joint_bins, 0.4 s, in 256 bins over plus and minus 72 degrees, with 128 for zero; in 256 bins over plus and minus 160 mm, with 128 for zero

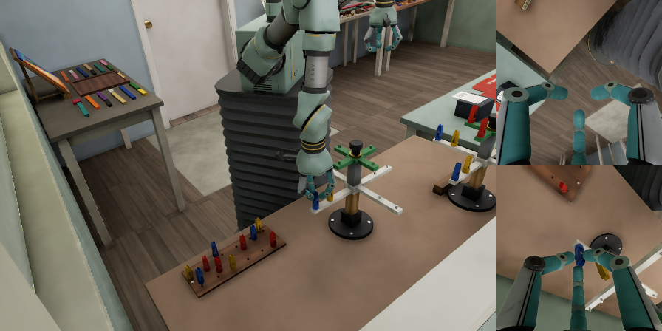R joints 139 22 142 128 51 18 12, 298 -442 209, 1 5 -100, 41 91 5, 19, tips 0 -17 145, 17 6 146, -16 7 147. L joints 125 44 -96 126 -95 109 -88, 350 176 414, 0 0 -100, -70 -71 0, 38, tips 0 27 132, 23 -13 132, -23 -13 132. Torso joints 414. Base. Camera 528 -1191 829, -41 72 -55, 90 43 -10

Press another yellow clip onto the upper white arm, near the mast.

135 104 122 131 113 150 139 46 128 128 129 128 129 128 129 128 128 128 128 128 128 128 128 128 67 128 128 128 128 128 128 128 128 128 128 128 128 128
